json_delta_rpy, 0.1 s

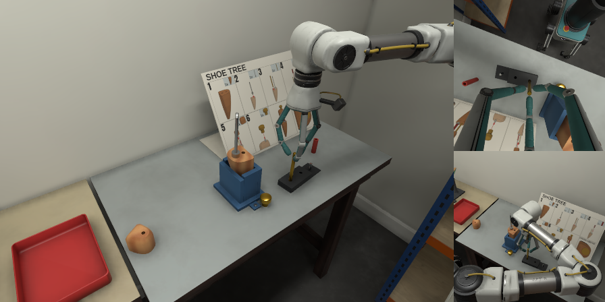R 460 -239 116, 0 0 -100, 25 97 0, 20, tips 0 -16 200, 14 8 200, -14 8 199. Base. Camera 112 298 577, 61 -52 -59, -65 -76 -1

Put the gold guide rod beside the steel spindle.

{"arm": {"position": {"x": -0.3, "y": -0.3, "z": -15.3}}}
